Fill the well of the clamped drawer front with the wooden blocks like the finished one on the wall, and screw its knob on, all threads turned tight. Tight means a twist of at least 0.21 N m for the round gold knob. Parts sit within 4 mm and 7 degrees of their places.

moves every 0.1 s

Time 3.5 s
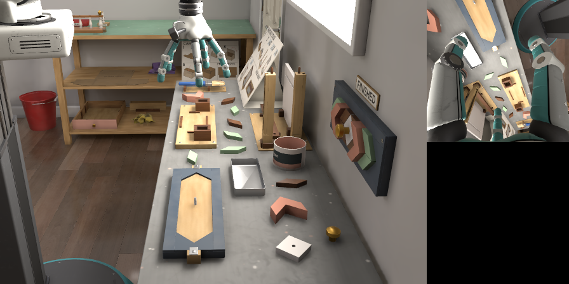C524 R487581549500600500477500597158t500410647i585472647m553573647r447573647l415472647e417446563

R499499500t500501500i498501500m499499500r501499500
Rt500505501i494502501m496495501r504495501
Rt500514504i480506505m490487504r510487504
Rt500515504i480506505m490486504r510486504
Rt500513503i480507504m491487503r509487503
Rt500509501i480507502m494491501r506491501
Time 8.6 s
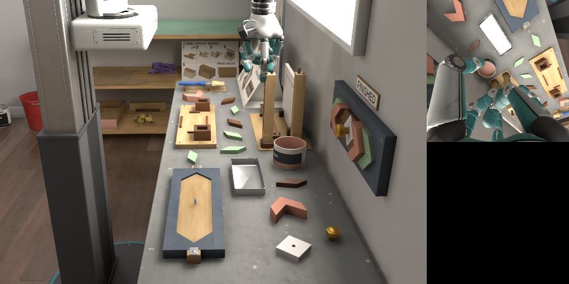C524 R533581550500600500499500600086t500449647i480508588m530541647r470541647l515505613e466446578

hold
Rl506501487
hold
Rl506501487
Rl506502486
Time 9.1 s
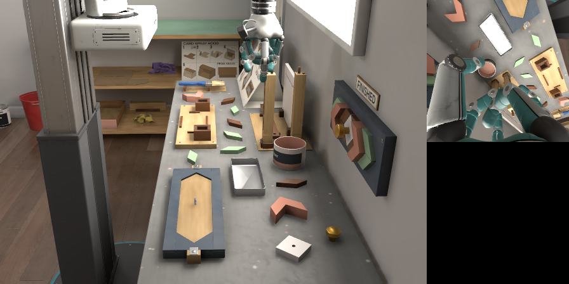C524 R532581550500600500499500600086t500449647i479507588m530541647r470541647l515505613e467446578

hold
hold
hold
R499501500
R499505500e501506500
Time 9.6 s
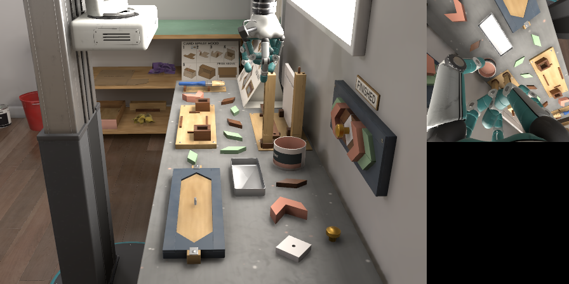C524 R533581550500600500499500600086t500449647i479508587m530541647r470541647l515506612e467446578

R499511500e500512500
R499517500e500518500
R499522500e502521499
R499524499e502522499
R499522499e501522499
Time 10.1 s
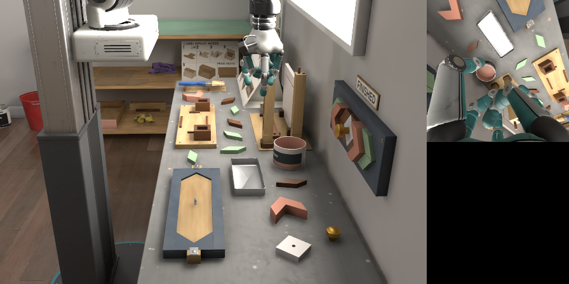C524 R533590550500600500499500600086t500449647i479508587m530541647r470541647l515506612e468456577

R499520500e500521500
R499519500e500520500
R499519500e500520500
R499520500e500520500
R499520500e500520500
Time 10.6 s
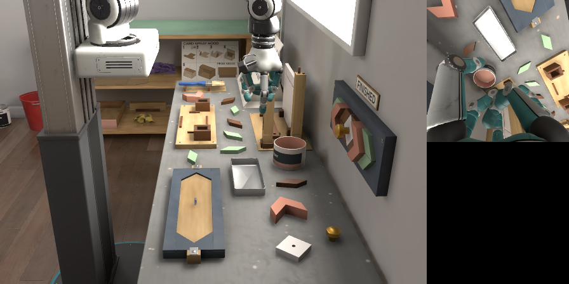C524 R533603550500600500499500600086t500449647i479508587m530541647r470541647l515506612e468467577

R499519500e499520500
R499519499e499520500
R498518499e499520500
R498518500e499520500
R499518500e499520501
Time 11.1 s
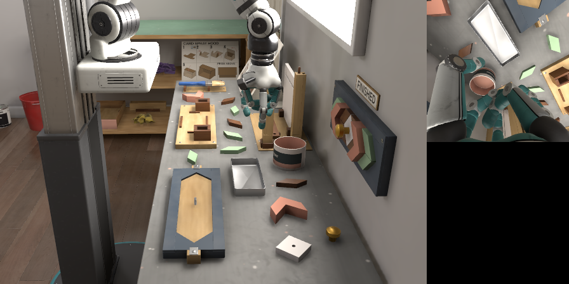C524 R533614550500600500499500600086t500449647i479508587m530541647r470541647l515506612e468478577

R499516500e497519501
R499510500e496515502
hold
hold
hold
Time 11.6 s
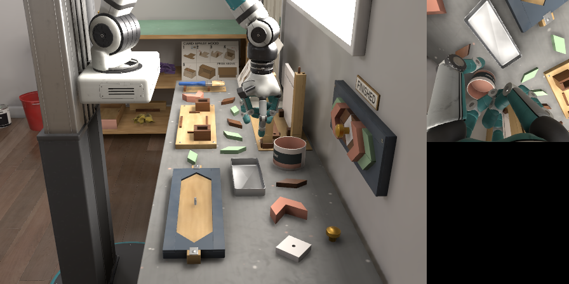C524 R533619550500600500499500600086t500449647i479508587m530541647r470541647l515506612e466484578

hold
hold
R500501492500502500500
R501503483500504500500
R502507470500506500500
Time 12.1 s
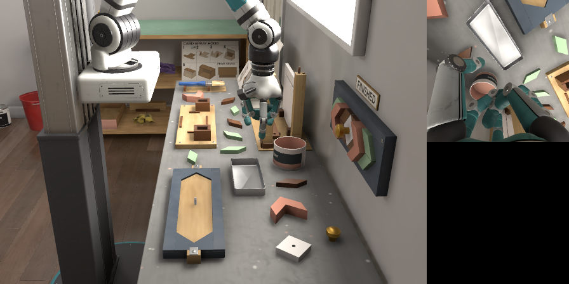C524 R533619548500600500501500600086t500449647i479508587m530541647r470541647l515506612e468485576

R504509458500508499500
R505511448500511499500
R506513443500512500500
R506513442500512500500
R506513442499513500500
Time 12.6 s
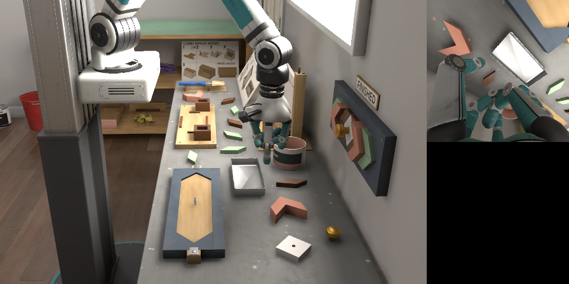C524 R536625522500600501519499598086t500449647i479508587m530541647r470541647l515506612e475494562

R506513441499513500500
R506513442499512500500
R506512442499512499500
R506512442499513499500
R506512442499513500500
